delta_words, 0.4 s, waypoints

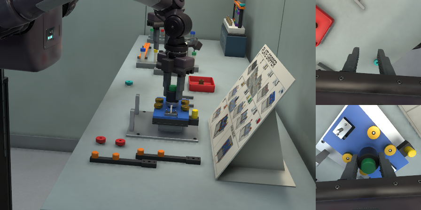R 72 418 1370, 0 100 0, 73 0 -69, 39. L 35 343 1728, 0 100 0, -83 0 -56, 36. Base. Camera 525, 2 32 95, 100 -6 0

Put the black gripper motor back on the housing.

R left 1 down 9 tipaway 0 close 10 L right 0 tipaway 0 B501500500
